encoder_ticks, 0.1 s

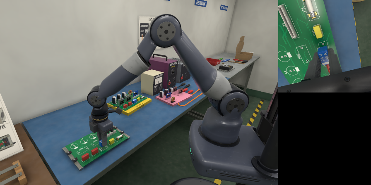R joints -13 52 78 0 50 134, 556 112 54, 0 0 -100, -85 52 0, 18. Torso joints 493. Base. Camera 285 620 540, 19 -89 -41, -98 -21 1
1903,2638,2936,2048,2614,3576,18,493,0,0,2048

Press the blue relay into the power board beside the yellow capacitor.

1905,2636,2939,2048,2613,3575,0,493,0,0,2048
